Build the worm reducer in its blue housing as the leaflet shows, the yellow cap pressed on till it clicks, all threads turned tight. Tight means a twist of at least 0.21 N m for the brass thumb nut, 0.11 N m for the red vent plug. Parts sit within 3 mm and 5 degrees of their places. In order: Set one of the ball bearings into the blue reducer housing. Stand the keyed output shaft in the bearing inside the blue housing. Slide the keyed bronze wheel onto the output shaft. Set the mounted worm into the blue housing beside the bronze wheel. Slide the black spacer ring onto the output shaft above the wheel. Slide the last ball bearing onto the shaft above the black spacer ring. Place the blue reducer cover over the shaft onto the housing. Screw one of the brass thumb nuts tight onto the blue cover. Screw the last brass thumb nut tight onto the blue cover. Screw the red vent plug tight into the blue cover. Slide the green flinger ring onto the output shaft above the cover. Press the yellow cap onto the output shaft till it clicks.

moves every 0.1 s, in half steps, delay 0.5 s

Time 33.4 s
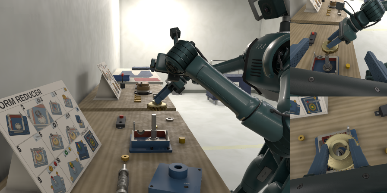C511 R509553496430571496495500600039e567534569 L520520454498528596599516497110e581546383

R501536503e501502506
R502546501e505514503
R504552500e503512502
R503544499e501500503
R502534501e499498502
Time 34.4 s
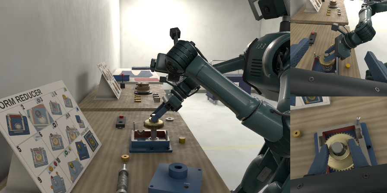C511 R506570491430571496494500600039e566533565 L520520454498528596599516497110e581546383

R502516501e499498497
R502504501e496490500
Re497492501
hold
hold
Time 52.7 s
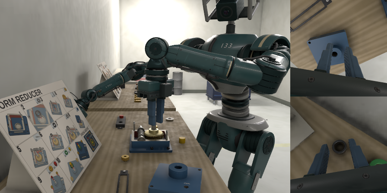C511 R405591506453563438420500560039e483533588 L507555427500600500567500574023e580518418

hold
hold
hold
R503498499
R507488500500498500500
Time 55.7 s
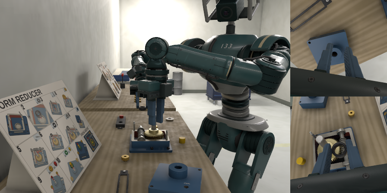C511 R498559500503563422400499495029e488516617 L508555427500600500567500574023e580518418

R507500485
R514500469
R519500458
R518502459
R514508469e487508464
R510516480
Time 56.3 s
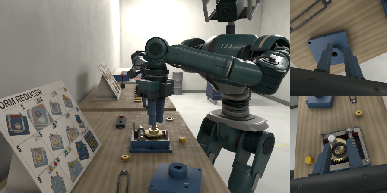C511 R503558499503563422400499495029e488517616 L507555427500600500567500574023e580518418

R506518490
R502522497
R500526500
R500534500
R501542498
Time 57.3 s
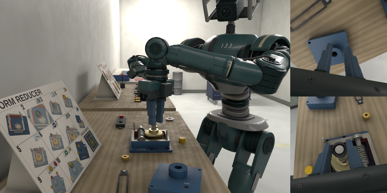C511 R508565489503563422400499495029e484524603 L508555427500600500567500574023e580518418

hold
hold
hold
R500500500500500500500
hold
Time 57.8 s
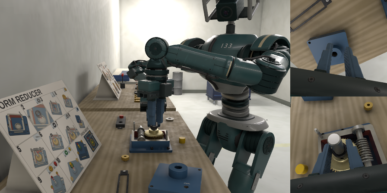C511 R508576489503563422400499495029e485530603 L507555427500600500567500574023e580518418

hold
hold
R501500498500500500514
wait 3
R499496506 L504502509502502501540
R498484518 L514506530504504500540e515492491
R498474529 L526510553509506501540e524498487
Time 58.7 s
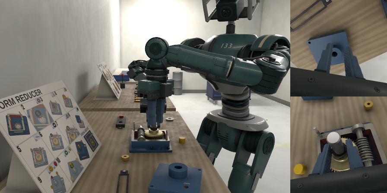C511 R508577489503563422400499495031e485530603 L508555427500600500567500574023e580518418

R499470537 L535514577514510504533
R491464541501506498500 L537518593516514505500
R473454544504520498500 L537520600517514506500
R450444544506534499500 L536520602518514504500
R426444537508542498500 L535520604518514504500
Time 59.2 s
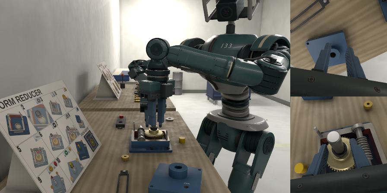C511 R508576490503563422400499495043e486529605 L509556429500600502568499573033e581517417

R409446526511544497500e500464512 L532520601517514506500
R399448520509544496500e496466502 L529520602517512506500
R407454518508540498500e495474497 L527520601517512506500
R424464517506530499500e497482501 L527520606516514508500
R450474512503516499500 L524520606518514509500
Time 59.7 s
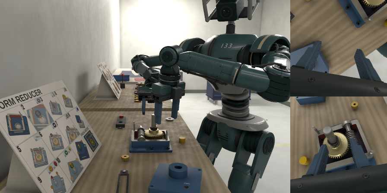C511 R502565501493564424400500509043e489522616 L518560453496599515576493564066e587523415

R477488507 L521520604518512509500
L521520604518512509500
R500500500 L519520603515514509500
R500500500 L516522604515514509500
L515520605517512510500
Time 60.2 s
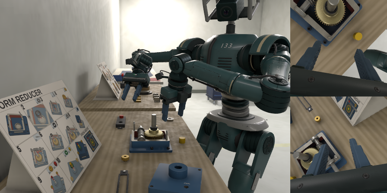C511 R480552507470570435410501543043e489515617 L526566480493595530584489553066e586531418

L513520604517510510500
L511522605516512512500
L508522606516512512500
L506522605516510512500
L505524604516510512500
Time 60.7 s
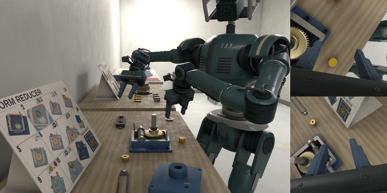C511 R477551508469571436411501545043e489514618 L531571507490589545591489541066e581541425

L502526604516510512500
L500528603514510511500
L498530599513508510500
L495532588509506508500
L494532567
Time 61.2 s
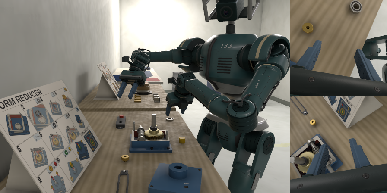C511 R476551508469570436411500545043e489514618 L533577535487580559595494530066e574552439

L496528542
L497516517
hold
L498500499
hold
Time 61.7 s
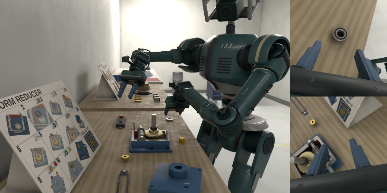C511 R477551508469570436411500545043e489514618 L533584562485571569598499522066e570562456

L499504506
L495516520
L492526533500498500486
L491532537
L493528531
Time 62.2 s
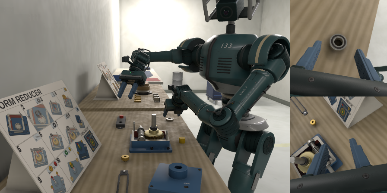C511 R477551508469570436411500545043e489514618 L533588567485571569598500522066e569563461

L496518518
hold
hold
L500500500499500502460
L500500500499500502460
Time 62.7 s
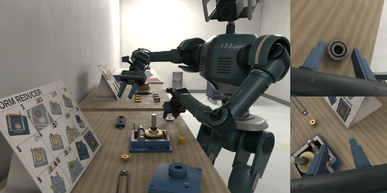C511 R477551508469570436411500545043e489514618 L531593574484571569597500523052e569565466

L500500500500500500460
L500500500500500500460
L500500500500500500490
L499490494500498500490
L498476487500494500490
L493464465500488500500
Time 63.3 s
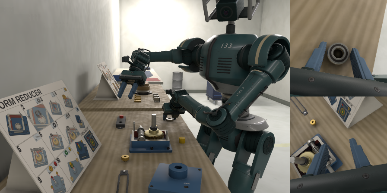C511 R477551508469570436411500545043e489514618 L531595575484571569597501523043e568566469

L487458441500482500500
L484456420500476500500
L483456412500474500500
L483456410500472500500
L482456407500472500500
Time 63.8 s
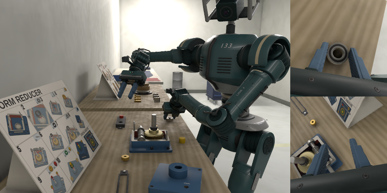C511 R477551508469570436411500545043e489514618 L530592574482571568597500524041e568565468

L482458407500472500500
L482458407500472500500
L480460406500472500500
L481460404500474500500
L482460402500474500500
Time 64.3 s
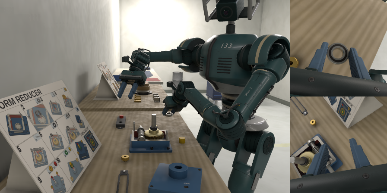C511 R477551508469570436411501545043e489514618 L527581554468571563590501544041e573564454

L483460405500472500500
L482462407500474500500
L484466411500476500500
L488474424500484500500
L492484448
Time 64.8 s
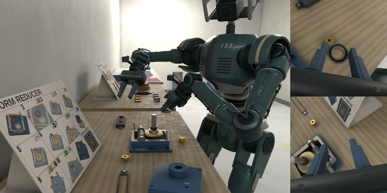C511 R477551508469570436411501545043e489514618 L522570529454571554576501565041e582559439

L494492471
hold
hold
hold
hold
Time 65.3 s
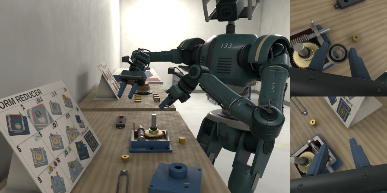C511 R477551508469570436411500545043e489514618 L518561506443571543560500580041e590553428

L485500486
L468500471
L457500462
L456502461
L464506466
L472512476
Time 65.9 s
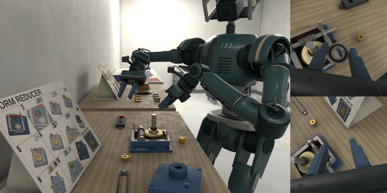C511 R477551508469570436411500545043e489514618 L517560502443571543560500580041e592552426

L487518487
L495522497
L500532500500498500500
L500542500
L500548500
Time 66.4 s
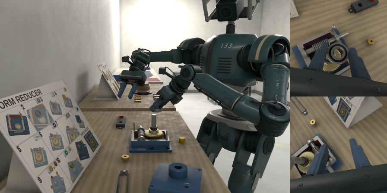C511 R477551508469570436411500545043e489514618 L508561494444571543560500580041e592549424

L500546500
L500536500
L500524500
L500510500
hold
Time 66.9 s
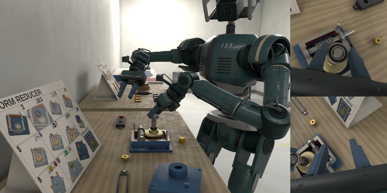C511 R477551508469570436411500545043e489514618 L506568492443571542560500580041e594552425

hold
R505490508500492500540 L500502500500500500514
R511478516497480501540 L501500498
R519466526497468501540 L511488493
R525462532497460501540 L520472486
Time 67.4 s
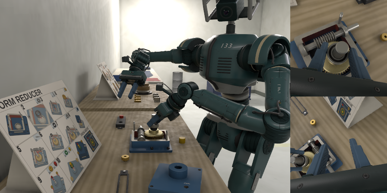C511 R477551508469570436411500545043e489514618 L506576492443571542560500580041e597555427

R527458536494456501540 L526466481
R527456536494454501539 L528466477500498500525
R526456537496454500500 L525476466500490500500
R529456537496454500500 L521488450500482500500
R528458538496456500500 L522500429501472498500e557482476
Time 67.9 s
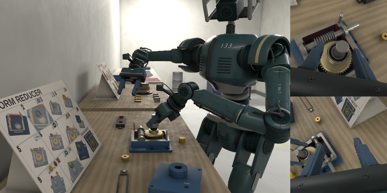C511 R479547511477570432406500533062e492512623 L507575492443571542560500580055e597555426

R528460538496458500500 L527502411501466498500
R526466535496468500500 L527506402500462500500
R520474529497480498500 L527508399500462500500
R511486516498490499500 L527510399500462500500
L525510398500460500500
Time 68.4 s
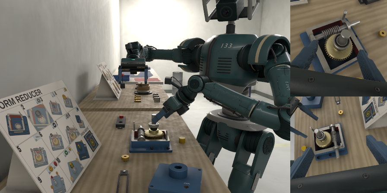C511 R486536521505567426400500494107e500509634 L513569483440571538554500584080e605551421

L525512398500460500500
L527512399500462500500
L529514398498462499500
L528514397498460499500
L526514401500462500500e534472498
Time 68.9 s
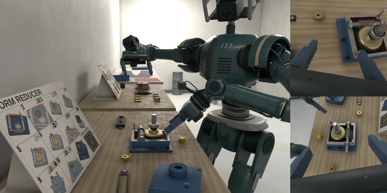C511 R492528529523564427405500470110e504509638 L521570459431571517524500597080e624545416

L524514407500466500500
L519512427500478500500
L512512449
L506508475
hold
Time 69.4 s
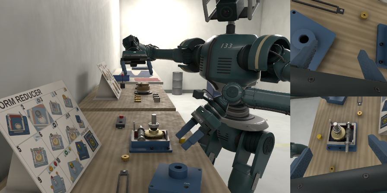C511 R492528529523564427405500469110e504509638 L528573432430571492489500599080e638538415

hold
hold
hold
hold
L499502502
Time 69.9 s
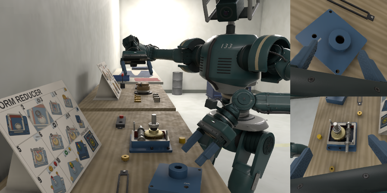C511 R492528529523564427405500469110e504509638 L532576415432571481473500596080e644533415

hold
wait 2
L488510497
L476522497500502500500
L468532495
L467534492498502499485
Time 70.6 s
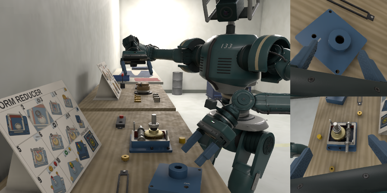C511 R492528529523564427405500469110e504509638 L532576415432571481473500596080e643534415

L467532492
L474526493
L483516494
L492508498500500500460
L497502501500500500460
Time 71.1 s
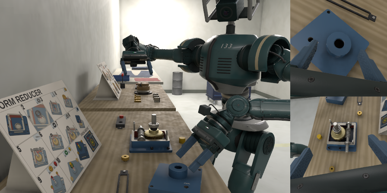C511 R492528529523564427405500469110e504509638 L527581415432571482474500596080e640538416

L499500502500500500460
L500500500500500500490
L500498500500500500490
L500488500500500500490
L499472502500502500500
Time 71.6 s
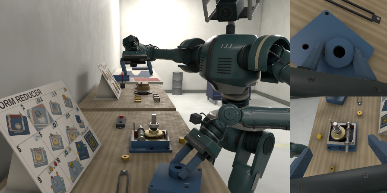C511 R492528529523564427405500469110e504509638 L522586413432571482474500597054e634544417

L494450517499512502500
L489436538498526503500
L487426563498538503500
L484422579499544502500
L481424589499548502500
L480432593499548502500
L481438596500548504500e455492493
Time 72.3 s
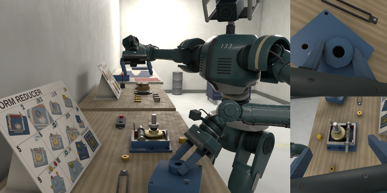C511 R491528529523564427405500469110e504509638 L522582415432572484477500597054e634542416

L482442599500548504500
L481446601499548502500
L482452602499548502500
L483458604501548503500
L483464604501548503500
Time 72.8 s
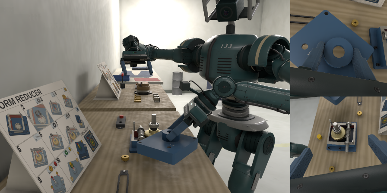C511 R491528529523564427405500469110e504509638 L517564435431572512517500599054e627538413

L482472606501548503500
L482480606501546503500
L483492600499536502500
L484500587499526502500
L491512558502514501500
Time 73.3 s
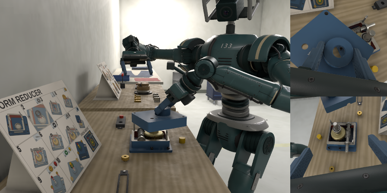C511 R491528529523564427405500469110e504509638 L512552461443571540557500582054e610538413

L494520529
L499536509
L502546501
L501550498
L501544498
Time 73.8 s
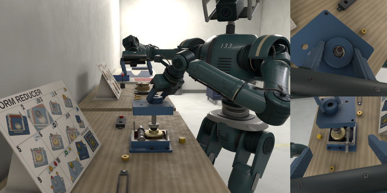C511 R491528529523564427405500469110e504509638 L508550488461572558583500556054e588539420

L501524498
hold
hold
hold
hold
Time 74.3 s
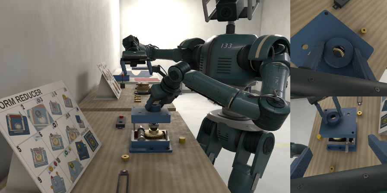C511 R491528529523564427405500469110e504509638 L507560492462571559584500554054e589545423

hold
L500494500501500503500
hold
hold
L503496499
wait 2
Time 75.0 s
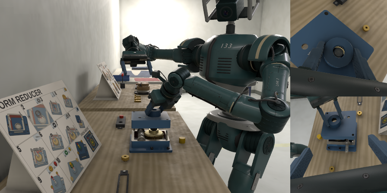C511 R491528529523564427405500469110e504509638 L507564491462571559584500554054e590546423

L501500503
L501504506500502500500
L500506507
L501506503
L500508500
L501508498
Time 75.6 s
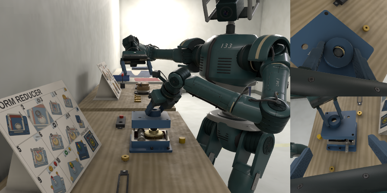C511 R491528529523564427405500469110e504509638 L507563491462571559584500554054e590546423

L503508499
L502508501
L500508500
L500506500
L501506498
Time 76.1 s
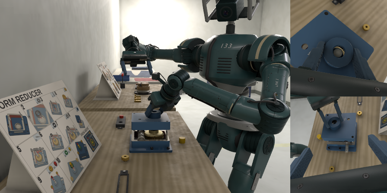C511 R491528529523564427405500469110e504509638 L507566492463571559585500553054e590547424

L501508498
L501508498
L502508501
L502508501
L500508500
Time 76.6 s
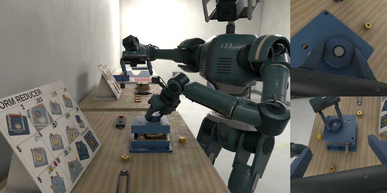C511 R491528529523564427405500469110e504509638 L507569492463571559584500553054e591549424

L501506498
L501506498
L501508498
L500508500
L500508500
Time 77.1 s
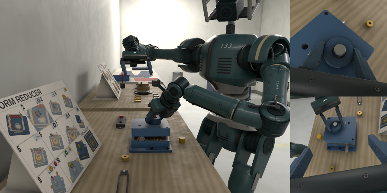C511 R491528529523564427405500469110e504509638 L507572493463571559585500553054e592550425

L502508501
L503506499
L501502498
hold
hold
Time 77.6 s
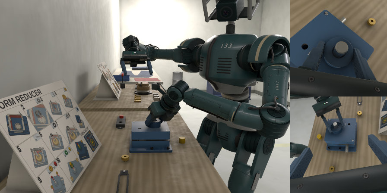C511 R491528529523564427405500469110e504509638 L507575492463571559584500553054e592551425

L501496498
hold
hold
hold
hold
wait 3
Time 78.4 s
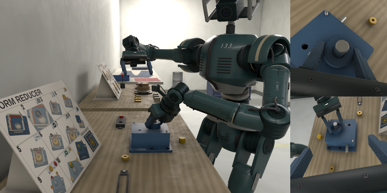C511 R491528529523564427405500469110e504509638 L507577492463571560585500553054e593552425

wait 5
L500500500500500500514
hold
hold
hold
L506496494
L511482486
L515470476
L518466471
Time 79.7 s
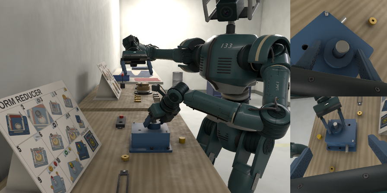C511 R492528529523564427405500469110e504508638 L507576492462571560585500553068e593552425

L517472464498494492482
L510484452497480477500
L497498440495466462500
L487508426493454451500
L475512422489448449500
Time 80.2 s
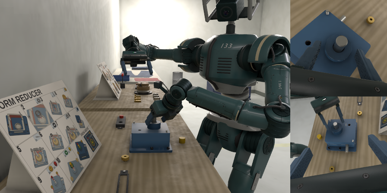C511 R492528529523564427405500469110e504509638 L509572489462571560584500554068e595550423

L467516424487444452500
L457518432485442456500
L449520438481438458500
L442522446479438461500
L437524454479436466500
